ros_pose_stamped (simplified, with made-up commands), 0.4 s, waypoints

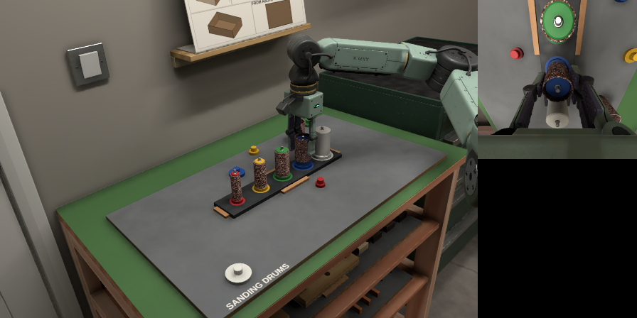R 685 12 83, 0 0 -100, 100 0 0, 41. Base. Camera 44 733 579, 69 -54 -48, -65 -76 -7
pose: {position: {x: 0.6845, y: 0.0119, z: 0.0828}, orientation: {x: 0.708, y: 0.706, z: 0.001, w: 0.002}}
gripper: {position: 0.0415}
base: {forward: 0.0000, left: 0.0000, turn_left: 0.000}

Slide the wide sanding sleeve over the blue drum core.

pose: {position: {x: 0.6845, y: 0.0119, z: 0.0668}, orientation: {x: 0.710, y: 0.704, z: -0.002, w: 0.000}}
gripper: {position: 0.0402}
base: {forward: -0.0007, left: 0.0000, turn_left: 0.000}
